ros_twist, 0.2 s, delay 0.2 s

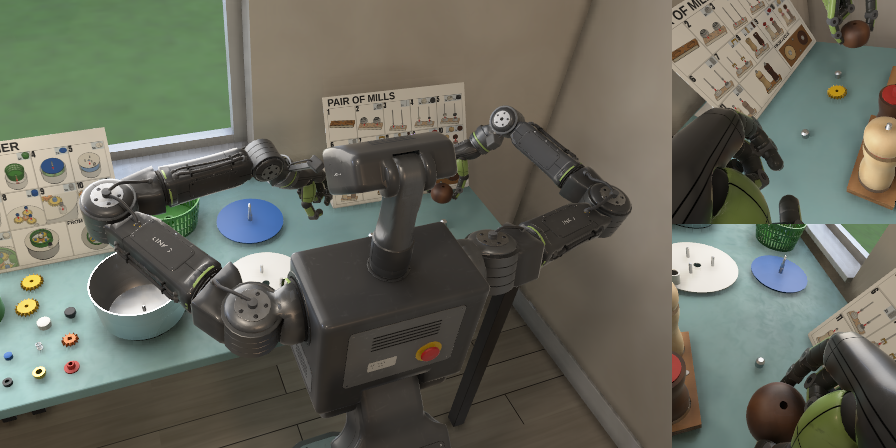R 401 -345 180, -24 19 -95, 63 77 0, 31, tips 15 15 124, 15 76 125, 6 45 62, -10 43 56, -22 42 51. L 370 -26 217, -28 -28 -92, -71 70 0, 13, tips 18 -27 107, 17 -67 108, 6 -44 74, -10 -40 66, -22 -39 59. Base. Camera -544 343 1079, 68 -30 -67, -35 -94 6

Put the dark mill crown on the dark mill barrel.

right_twist: {linear: {x: -0.161, y: 0.155, z: 0.028}, angular: {x: -0.02, y: 0.03, z: 0.55}}
right_gripper: {position: 0.016}
right_thumb: {thumb_x: 0.000, thumb_y: 0.000, thumb_z: 0.000}
right_index: {index_x: 0.000, index_y: 0.000, index_z: 0.000}
right_middle: {middle_x: 0.000, middle_y: 0.000, middle_z: 0.000}
right_ring: {ring_x: 0.000, ring_y: 0.000, ring_z: 0.000}
right_little: {little_x: 0.000, little_y: 0.000, little_z: 0.000}
left_twist: {linear: {x: 0.000, y: 0.002, z: 0.000}, angular: {x: 0.00, y: 0.00, z: 0.00}}
left_gripper: {position: 0.013}
left_thumb: {thumb_x: 0.000, thumb_y: 0.000, thumb_z: 0.000}
left_index: {index_x: 0.000, index_y: 0.000, index_z: 0.000}
left_middle: {middle_x: 0.000, middle_y: 0.000, middle_z: 0.000}
left_ring: {ring_x: 0.000, ring_y: 0.000, ring_z: 0.000}
left_little: {little_x: 0.000, little_y: 0.000, little_z: 0.000}
cmd_vel: {linear: {x: 0.000, y: 0.000}, angular: {z: 0.00}}
